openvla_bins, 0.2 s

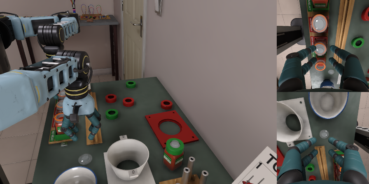R -166 122 609, -2 87 50, -99 5 -13, 28, tips 19 -23 131, 19 21 131, -19 23 130, -19 -22 130. L -288 3 776, -1 86 51, 97 -11 22, 33, tips 19 25 131, 19 -25 131, -19 -24 131, -19 24 131. Base. Camera 538, 2 -86 -51

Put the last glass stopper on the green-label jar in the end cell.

125 144 144 129 120 123 46 128 129 128 128 127 128 128 127 128 128 129 128 131 105 151 128 128 128 79 128 128 128 128 128 128 128 128 128 128 128 128 128 128 128
